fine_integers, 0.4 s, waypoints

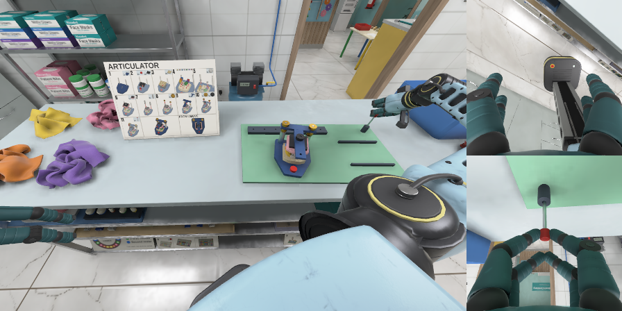R 276 -856 114, 52 -41 -75, 62 79 0, 8, tips 19 -11 131, 19 13 131, -19 6 128, -19 -6 128. L 350 216 214, 0 0 -100, 0 -100 0, 112, tips 19 66 131, 19 -66 131, -19 -66 131, -19 66 131. Base. Head -33 50. Camera 116 -44 513, 54 -35 -76, -55 -84 0
27589,-85624,11402,8005,23129,-2992,842,1895,-1125,13107,1857,1337,13100,-1857,642,12828,-1857,-592,12823,34968,21553,21385,-31415,-15,38,11170,1858,6610,13104,1857,-6607,13105,-1857,-6607,13105,-1857,6614,13101,0,0,0,-5803,8677

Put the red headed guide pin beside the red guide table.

27605,-85367,14626,8006,23130,-2992,0,1895,-330,12782,1857,-46,12510,-1857,107,12600,-1857,-83,12602,34977,21579,21419,-31425,-15,23,11170,1858,6610,13104,1857,-6607,13105,-1857,-6607,13105,-1857,6614,13101,16,24,0,-5800,8678
